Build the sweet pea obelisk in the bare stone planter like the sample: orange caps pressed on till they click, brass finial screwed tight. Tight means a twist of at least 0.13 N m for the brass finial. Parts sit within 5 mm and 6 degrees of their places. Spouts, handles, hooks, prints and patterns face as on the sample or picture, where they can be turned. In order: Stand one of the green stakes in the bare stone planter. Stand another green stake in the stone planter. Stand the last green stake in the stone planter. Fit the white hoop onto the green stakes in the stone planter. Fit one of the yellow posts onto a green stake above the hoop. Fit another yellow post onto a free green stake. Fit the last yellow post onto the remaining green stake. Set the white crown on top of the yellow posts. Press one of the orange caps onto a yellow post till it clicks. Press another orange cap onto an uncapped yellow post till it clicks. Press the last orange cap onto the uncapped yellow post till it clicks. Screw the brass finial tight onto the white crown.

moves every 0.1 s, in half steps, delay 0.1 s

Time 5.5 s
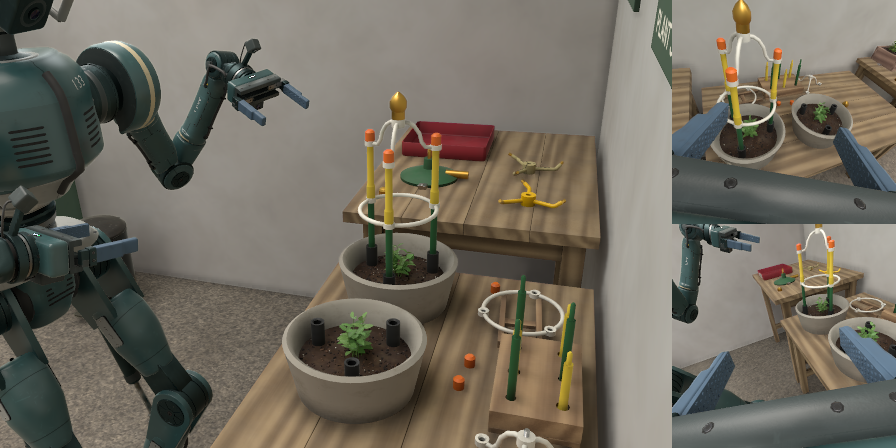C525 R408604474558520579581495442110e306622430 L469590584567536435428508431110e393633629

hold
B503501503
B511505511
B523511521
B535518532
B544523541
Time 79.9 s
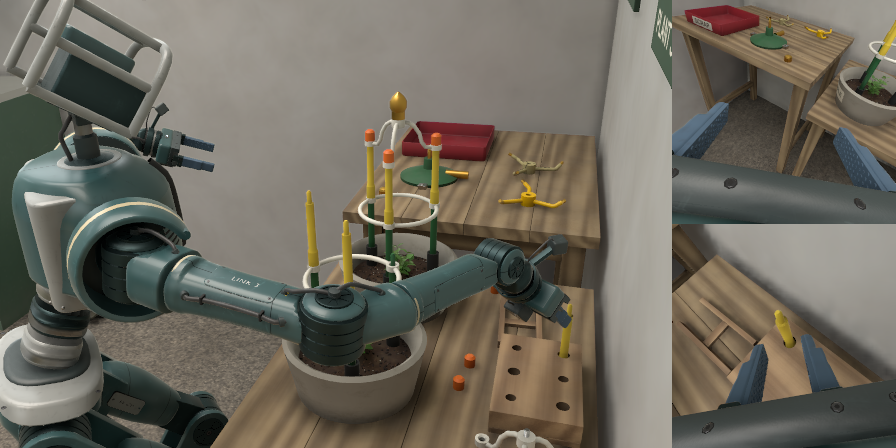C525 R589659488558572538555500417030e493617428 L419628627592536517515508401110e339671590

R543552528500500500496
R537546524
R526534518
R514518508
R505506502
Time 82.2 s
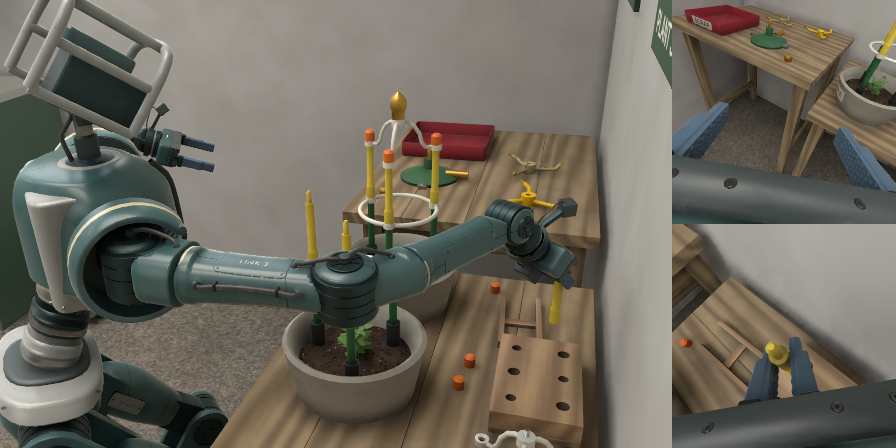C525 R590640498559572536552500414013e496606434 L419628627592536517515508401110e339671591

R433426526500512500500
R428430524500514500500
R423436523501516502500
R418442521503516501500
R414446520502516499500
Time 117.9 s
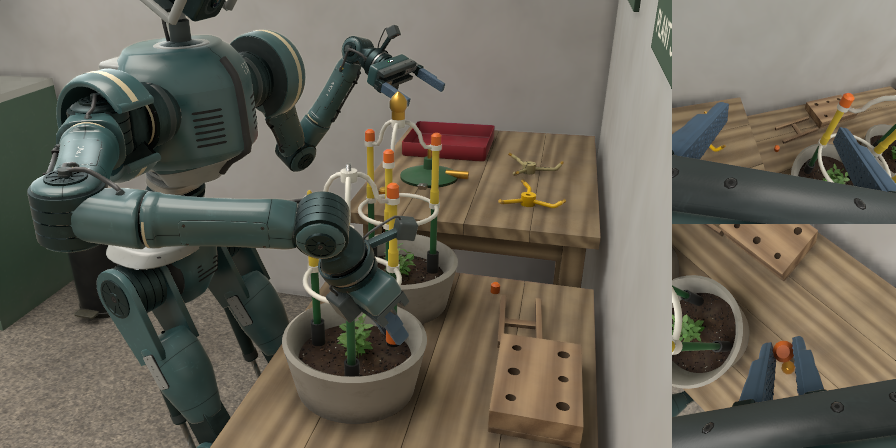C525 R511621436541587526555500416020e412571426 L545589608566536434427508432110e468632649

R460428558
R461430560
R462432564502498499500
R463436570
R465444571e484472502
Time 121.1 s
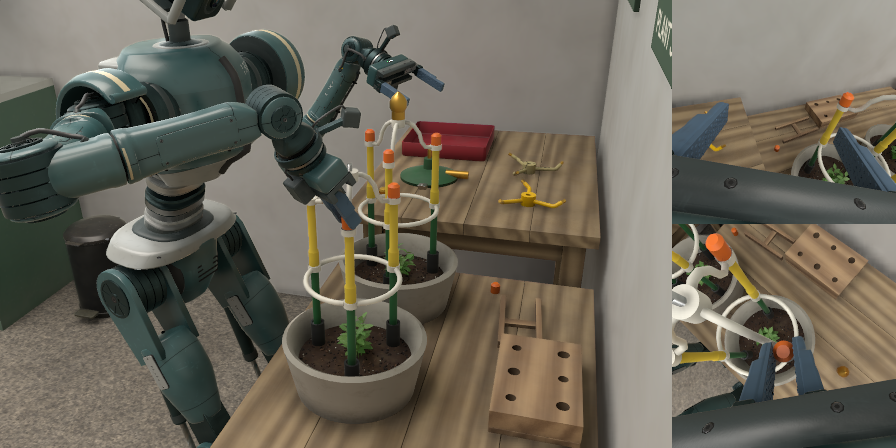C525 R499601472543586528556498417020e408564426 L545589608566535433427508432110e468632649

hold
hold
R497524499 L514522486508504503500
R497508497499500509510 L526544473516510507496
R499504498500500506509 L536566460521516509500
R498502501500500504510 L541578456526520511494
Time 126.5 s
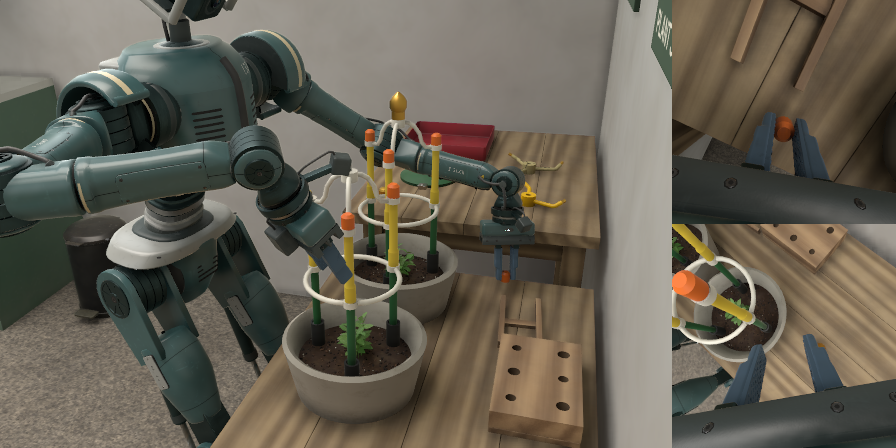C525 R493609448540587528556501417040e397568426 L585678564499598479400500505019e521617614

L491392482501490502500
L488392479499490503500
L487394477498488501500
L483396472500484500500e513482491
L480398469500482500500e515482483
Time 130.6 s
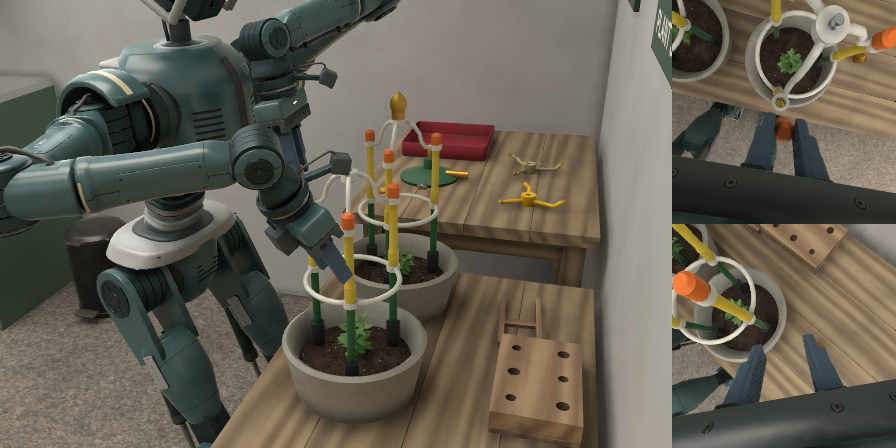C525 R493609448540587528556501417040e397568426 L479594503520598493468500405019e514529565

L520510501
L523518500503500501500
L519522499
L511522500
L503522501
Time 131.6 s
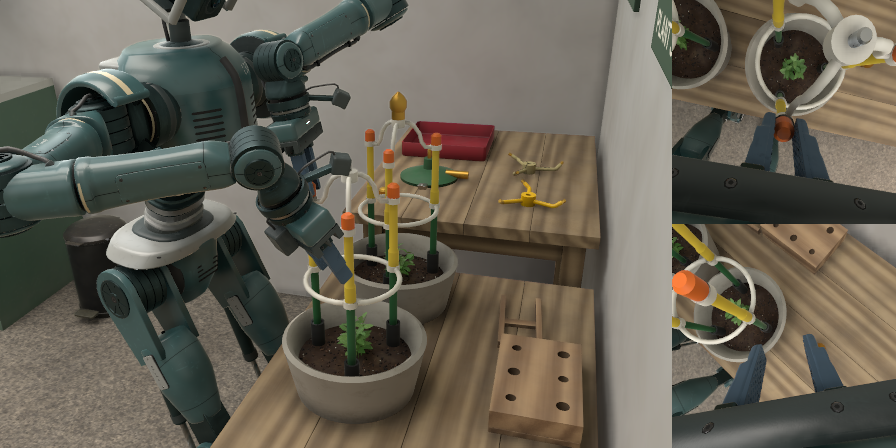C525 R493609448540587528556501417040e397567426 L484602503519598494468501405019e517534565

L501532502
L503534501
hold
hold
hold
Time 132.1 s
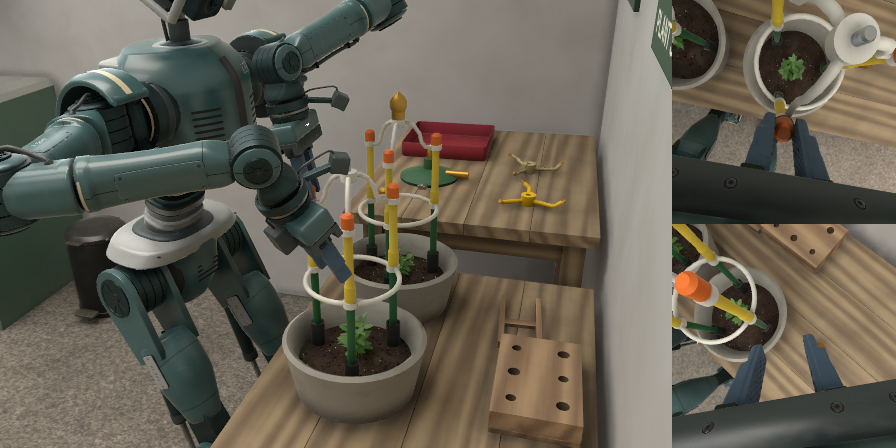C525 R493609449540587528556500417040e397568426 L483603502520598493468500405019e517534565

L503518501503500501500
L501506502503500501510
L500504500503500501509
L500498500
hold
L500494500500500500503
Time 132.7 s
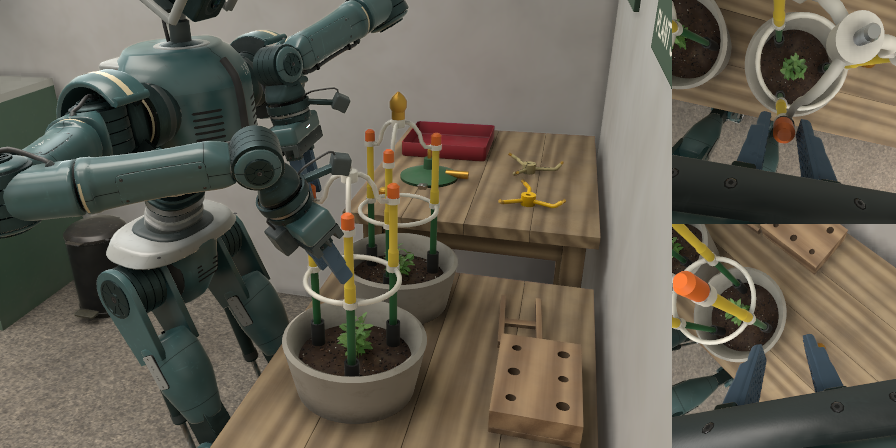C525 R493609448540587528556501417040e397568426 L483603503519598495468501405028e517534565

L497478503
L494462511498500501507
L494454528
L496460546e503470542
L503476557e511478550
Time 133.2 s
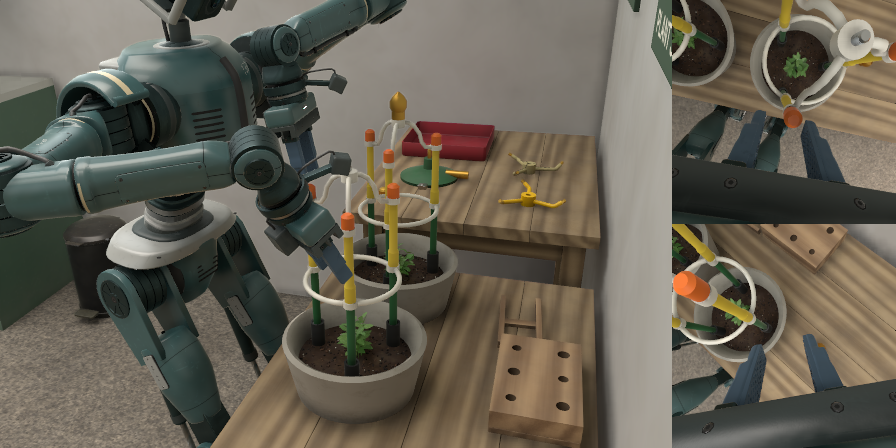C525 R493609448540587528556501417040e397567426 L482594508519598494468500405038e518529571

L509496563
L521520565
L526536561502500499503
L524540546
L519534531
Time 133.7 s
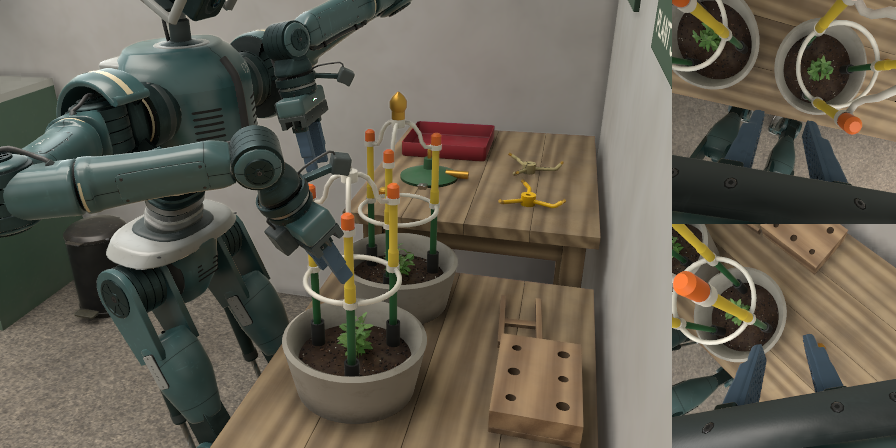C525 R493609449540587528556501417040e397567426 L487599524520598494468501405041e524531584

L510520515
hold
hold
hold
hold
B500499501
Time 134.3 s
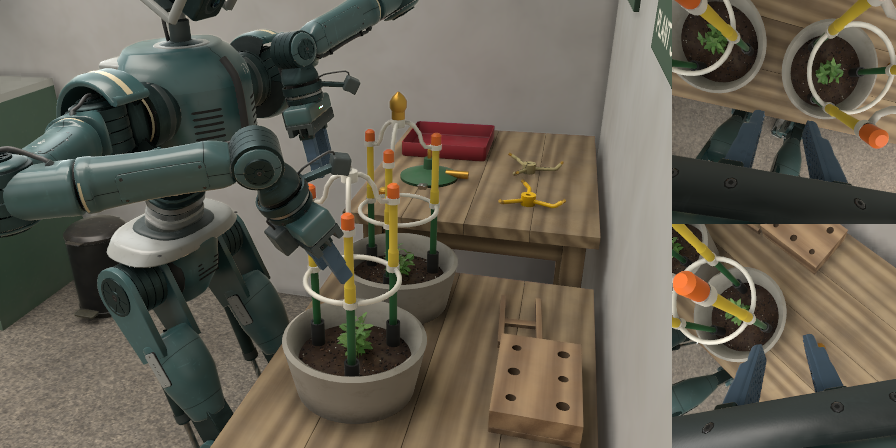C525 R493609448540587528556501417040e397567426 L489602526520598495468501405041e525532586

B498496505
B496492510
B495488516
B493483521
B491479526
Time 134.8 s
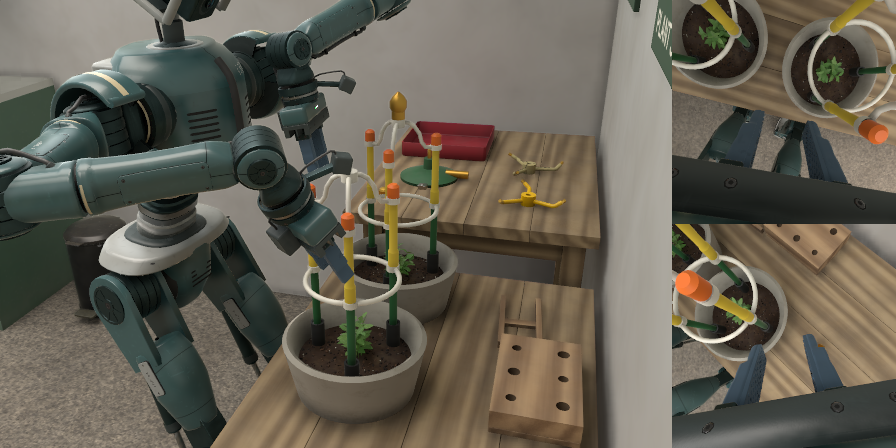C525 R494609449539587530560501420040e399567422 L486602526520598495472501404041e519532587

B490476530
B489473534
B488469538
B487467541
B486465544
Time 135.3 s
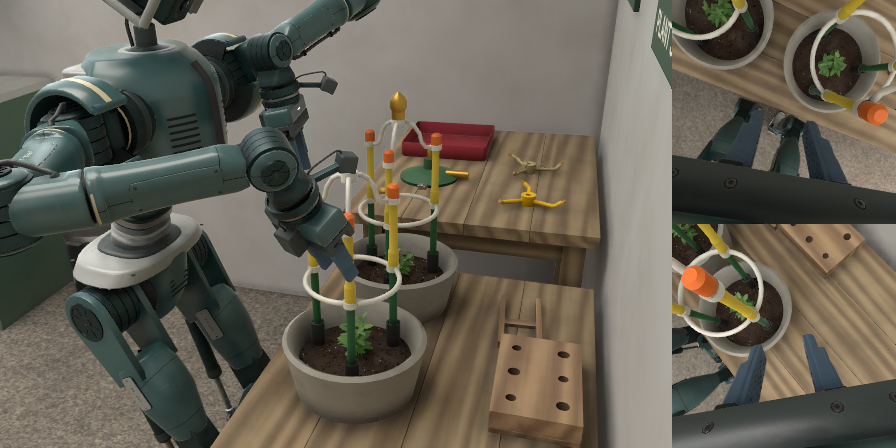C525 R495609449534587534570501428040e404567410 L477602524520598498485501401041e502532590

B485463546
B485461548
B485460549
B485461549
B485461549
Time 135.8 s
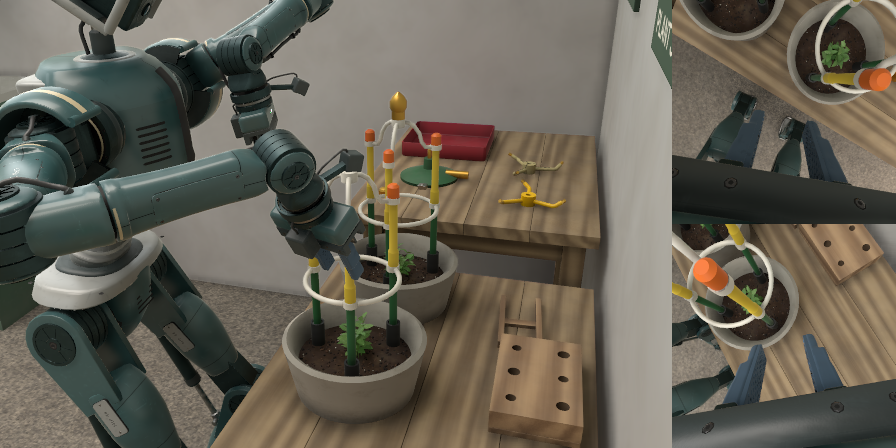C525 R496609450528587540581501442040e414567395 L465602521520598502503501400041e478532590

B485461548
B485462546
B485464545
B486466542
B488469539
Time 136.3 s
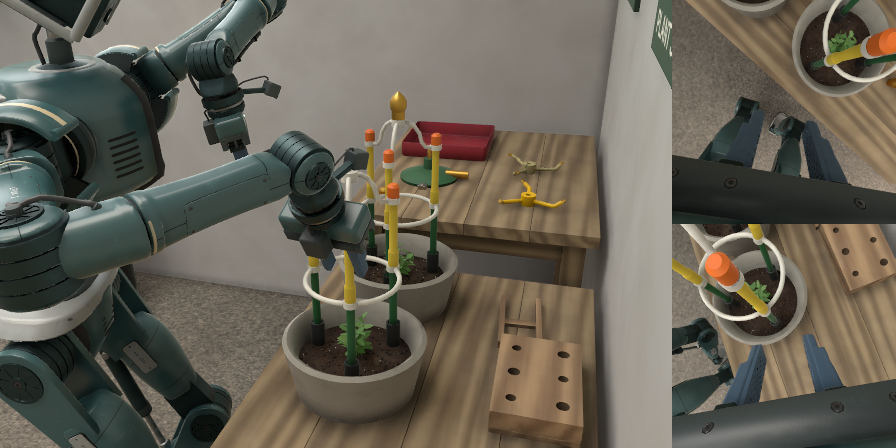C525 R497609451521587544590501457040e425567383 L454602515520598505520501402041e456532585

B489472535
B490475532
B491479527
B493482522
B494486517
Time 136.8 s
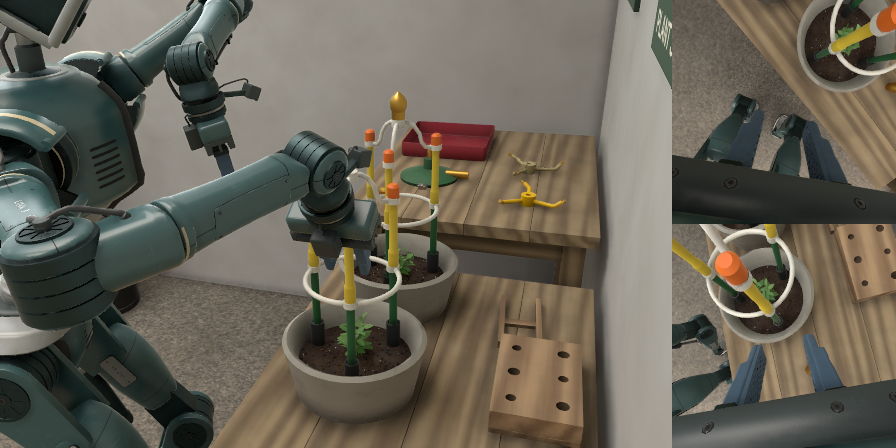C525 R498609452516587546594501467040e434567376 L448602511519598507531501405041e442532581

B496490512
B498495507
hold
hold
hold
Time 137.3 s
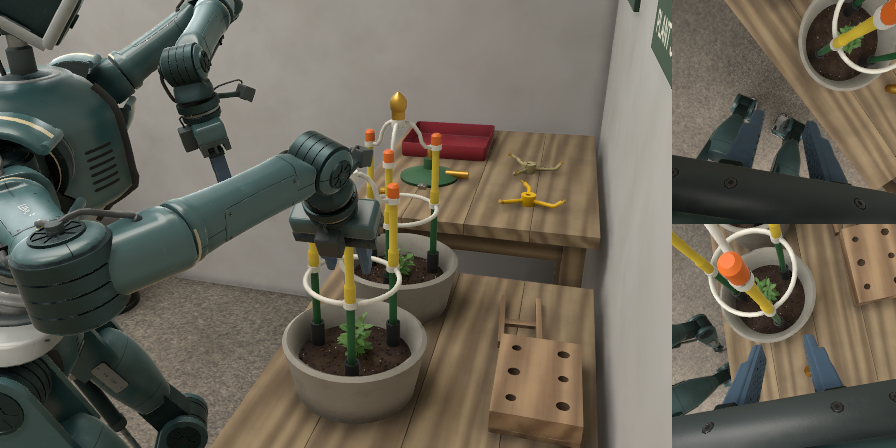C525 R498609452514587547595501469040e436567375 L447602510519598508533501406041e439532580

hold
R500522494498500501509 L504500500499504496500
R499546487496500501520 L510498503498510494500
R500572478491500504500 L512498504499514492500
R501586470484500504500 L514498503498516490500
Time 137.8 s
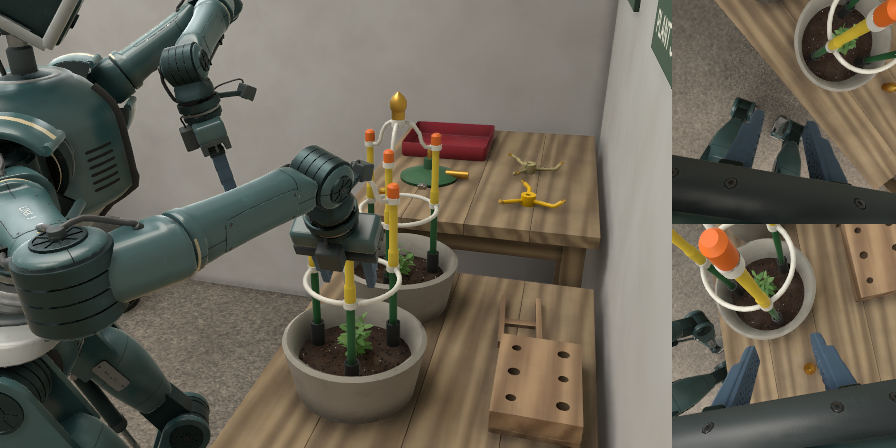C525 R498616450514588545595501469059e436569374 L448601510522597506528499404041e439532581

R500596466477502507500 L516498502498518488500
R502600465473502508500 L517496504495518487503
R502600465469502510500 L519496505494520485500
R501598463468502510500e534510528 L521496505496524484500
R501598463468502510500 L523496504495526482500
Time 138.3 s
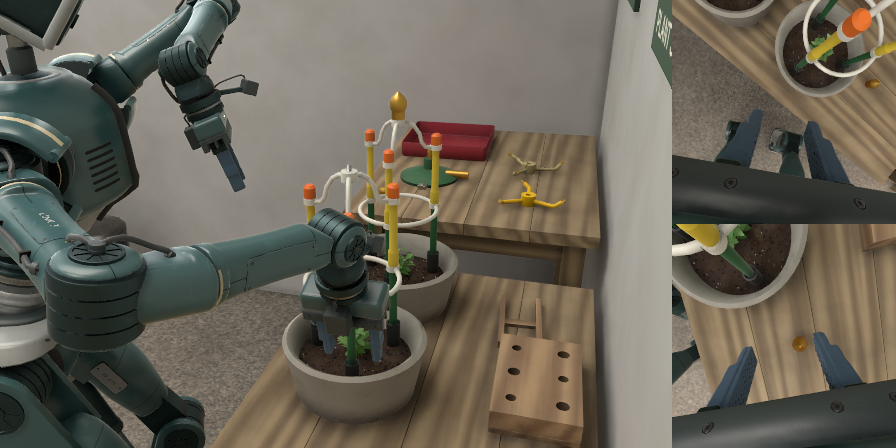C525 R499642441507597523595501468060e440574377 L453601511534594498511494401044e437534586

R502596465471502509500 L526496505495528481500
R501594470478500509500 L527496504495530481500
R501586476483500506500 L527494504495530481500
R500568483490500502500 L529492502494530479500
R500546489496500500500 L527494503493532477500
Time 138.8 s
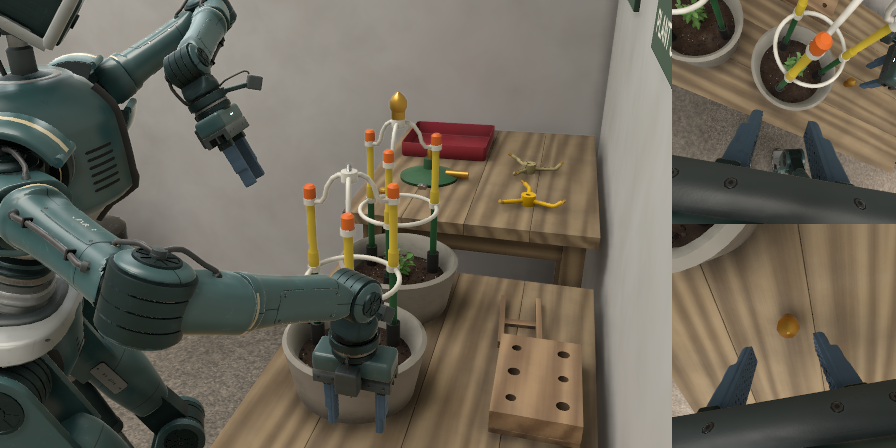C525 R499668432500600501594501467060e448582386 L461599512548585480479489403044e432540598

R500524494 L527494503496532478500e477524541
L527492503496532478500e475522540
L525492499494530479500
L523494500495528481500
L523496500495526482500
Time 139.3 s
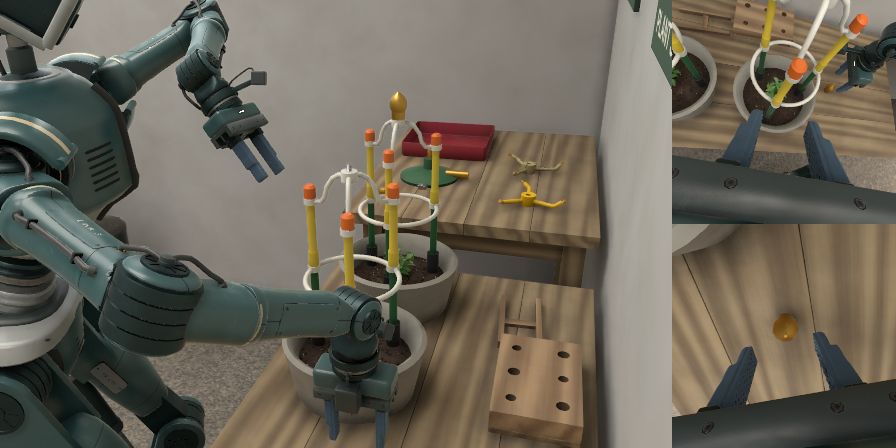C525 R499671432500600500594500467060e449583387 L467597512555574461451492413044e426547608

L523496498495526482500
L520498497494524485500
L516498498495520487500
L515498499498518488500
L512498498498516488500
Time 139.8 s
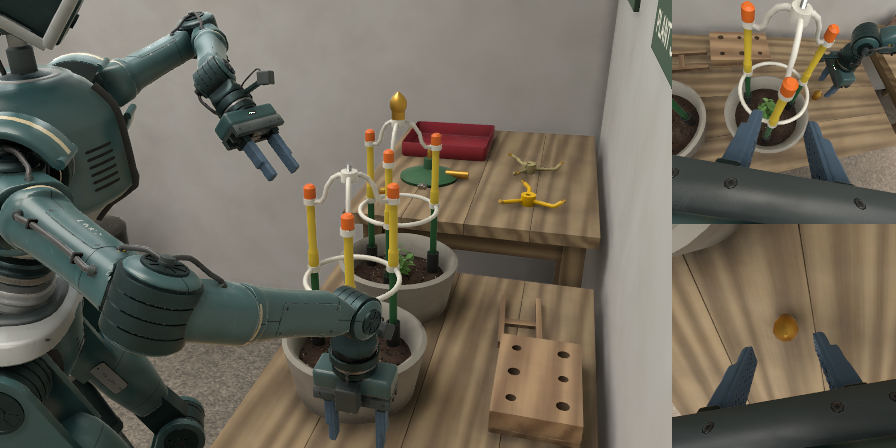C525 R499671432500600501594500467060e449583387 L473597512555565447433496426044e422553613

L511498496496514491500
L510500498497512493500
L508500499497510493500e493498503
L506500498498506494500e495498504
L504498499499504496500
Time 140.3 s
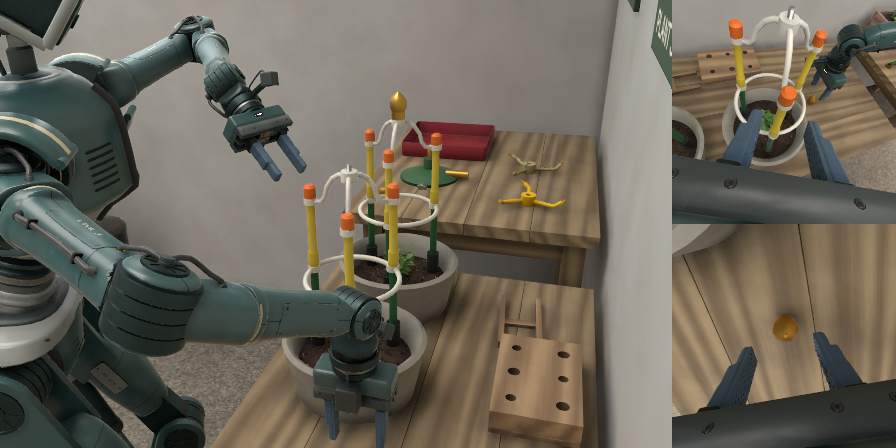C525 R499671432500600501594500467060e449583387 L475596511554559440426500433044e421554615

hold
hold
hold
R500524500500500500495 L511518485501500502497
R500550500500500500490 L523534470
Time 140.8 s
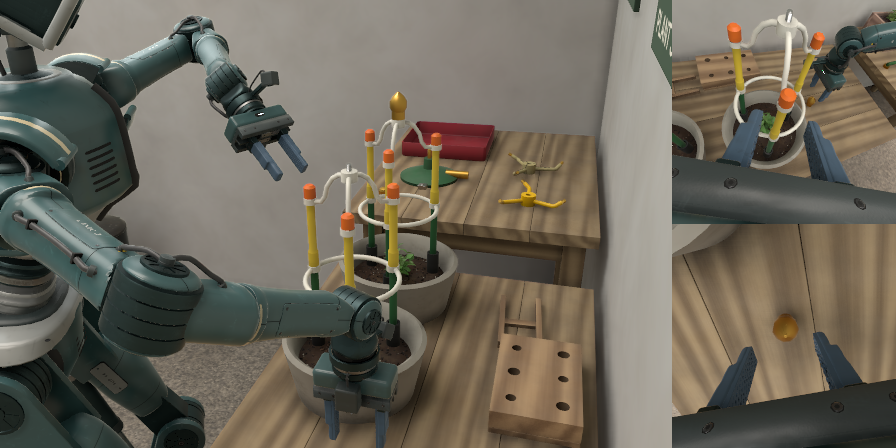C525 R499672432500600501594500467058e449584387 L476598510553559439425500434041e422555614

R501566497 L530542461501500502495
R501564497500500500496 L529538463500500500491
R499554498 L525532469
R500542500 L522526474
R500524500 L514514486
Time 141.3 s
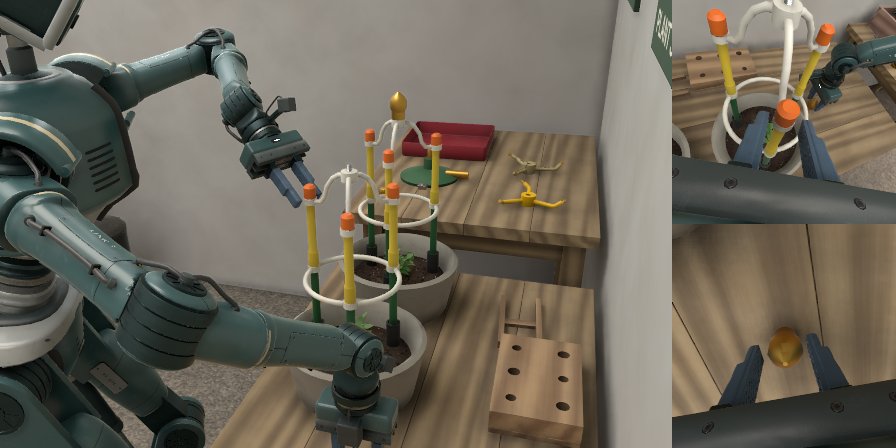C525 R499687431500600500594500467046e451591392 L483607501553560439425500434032e433561606

hold
hold
R500498500500500500460 L500500500500500500468
R500500500500500500460
R500500500500500500460
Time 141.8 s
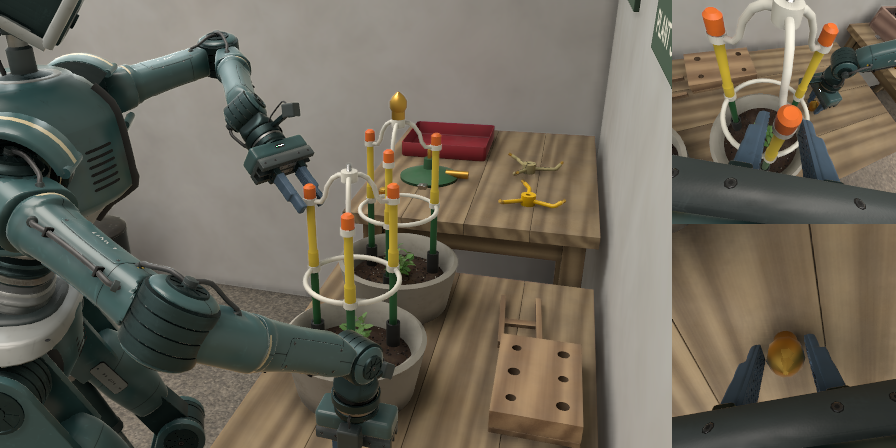C525 R499688431500600500594500467034e451592392 L484608500553560439425500434022e434562605

R500500500500500500466
hold
hold
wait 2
R500476500
R500448500500498500500
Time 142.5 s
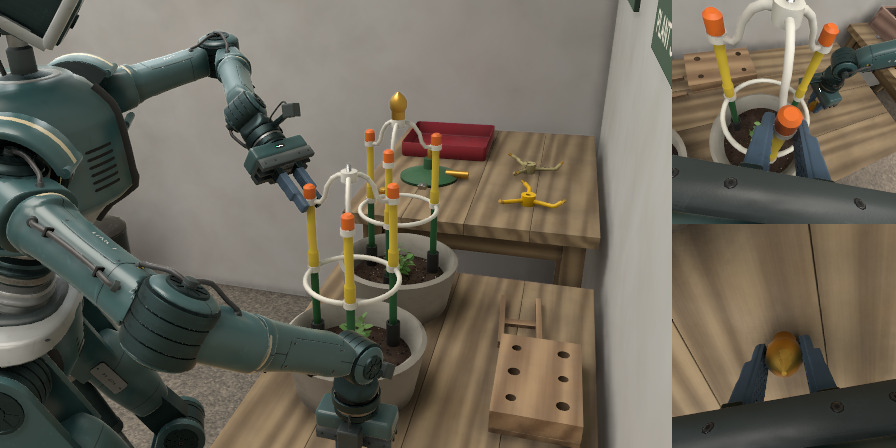C525 R499687431500600500594500467033e450591391 L484608500553559439425500434021e434562605

R500420500500490500500e493452475
R496404501498482501500
R497394503498472501500
R498392507500462500500
R503392507500450500500
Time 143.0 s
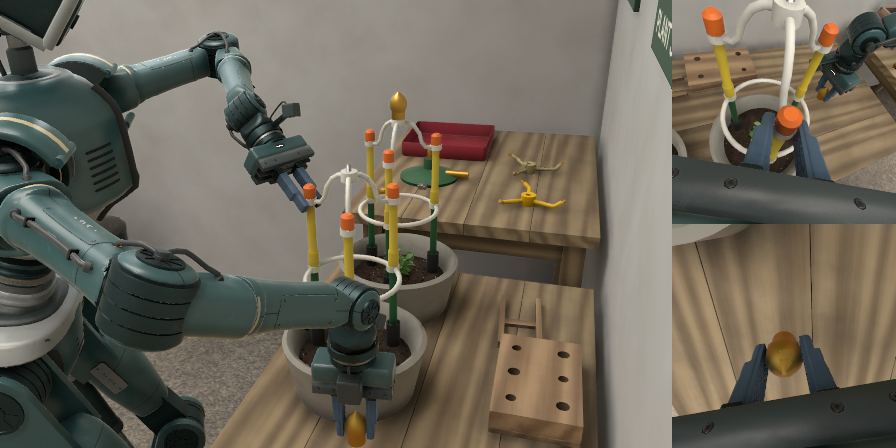C525 R499661432500600500599500487033e447579385 L484608500553560439425500434021e434562605

R506394510501442502500
R508394514499434503500
R506396517498430501500
R508396521500424500500
R509396524500420500500e509458512
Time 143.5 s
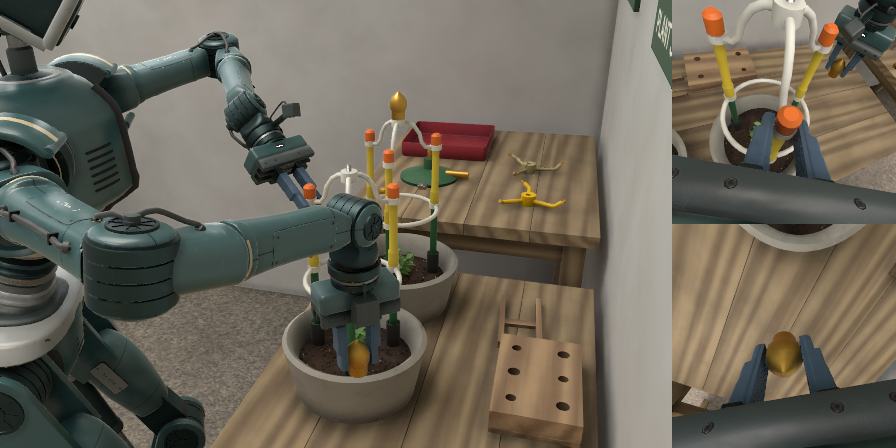C525 R500636435500600500592500540033e447571383 L484608500553560439425500434021e434562605

R511398528500416500500
R510398532498414501500
R510400537498412501500
R508402542500412500500
R507406547500414500500
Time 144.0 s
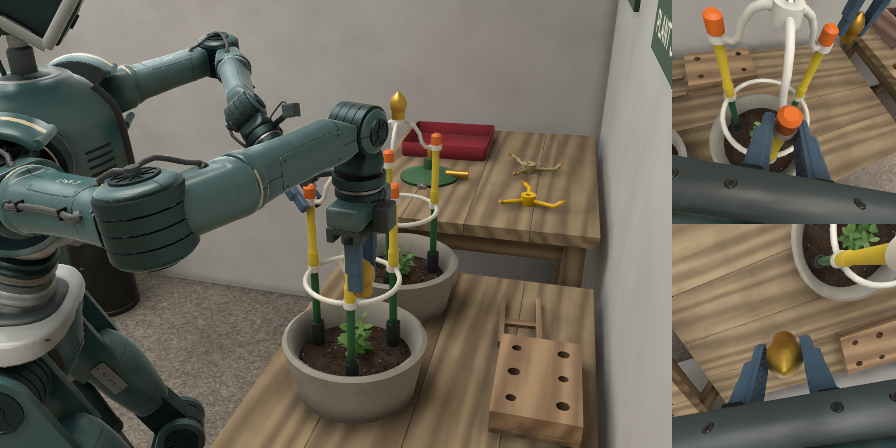C525 R502606445500600500529500596033e451559390 L484608500553560439425500434021e434562605

R507408553500416500500
R509414561498420501500e526456556
R508420570498426501500
R505428580500432500500
R503438587500438500500
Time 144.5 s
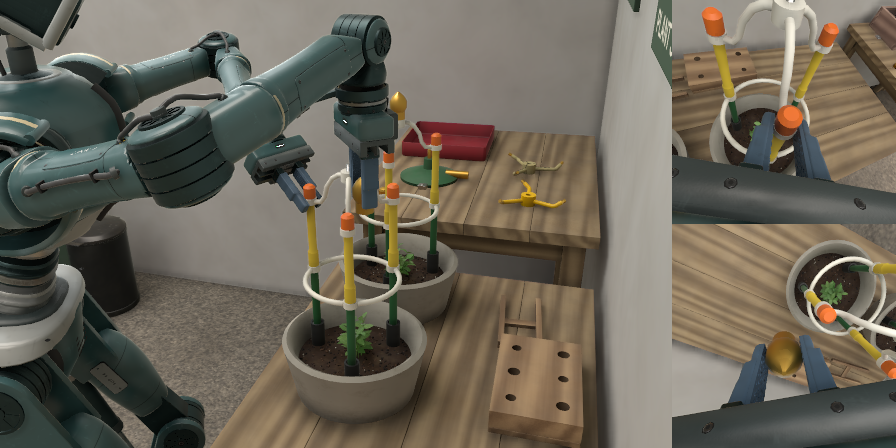C525 R504583462500600500459500591033e459548406 L484608500553560439425500434021e434562605

R502452594500444500500
R502466600500454500500
R500480601500466500500
R498494595502476499500
R499502575502486499500
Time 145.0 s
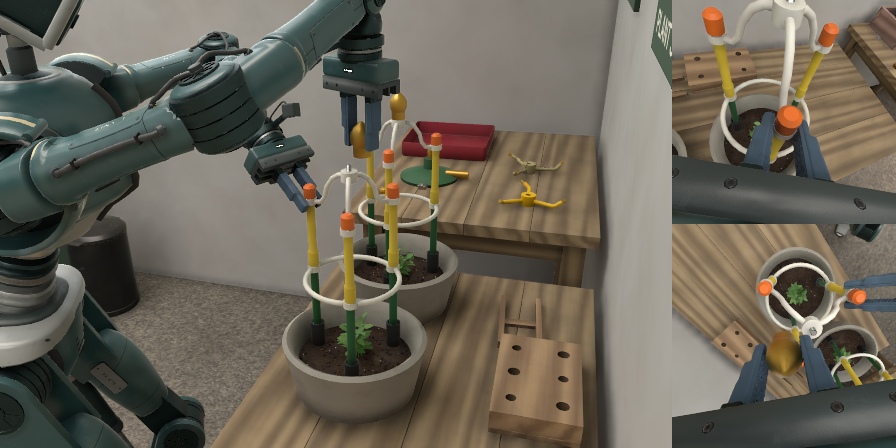C525 R504575488499600500428500569033e464544429 L484608500553560439425500434021e434562605

R499506554
R500504528
R499502509
R499500498500500500500
R499500498
